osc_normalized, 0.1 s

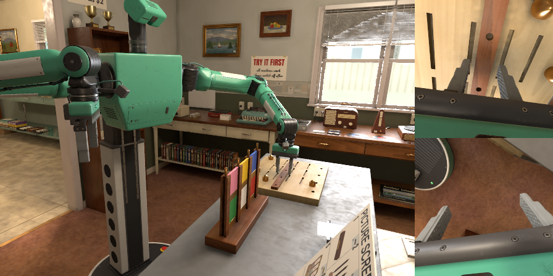R 436 -410 321, 0 0 -100, 82 -58 0, 110. L 525 436 56, 0 0 -100, -96 -28 0, 44. Base. Camera 1106 -704 527, -66 71 -25, 73 68 1

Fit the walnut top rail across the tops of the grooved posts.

[0.000, 0.000, 0.000, 0.000, 0.000, 0.000, -1.00, 0.000, 0.000, -0.024, 0.000, 0.000, 0.000, 0.20, 0.000, 0.000, 0.000]
